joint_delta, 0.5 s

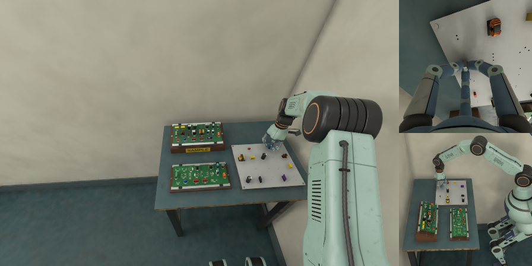R joints 20 47 72 4 52 -157, 557 -211 23, 0 0 -100, -70 71 0, 10, tips 0 -13 146, 11 6 146, -11 6 146. Torso joints 231. Base. Camera 55 204 685, 68 -5 -73, -7 -100 0

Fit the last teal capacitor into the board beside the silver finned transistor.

R500494501500505501490t500507497i491494495m510494495 B500500500
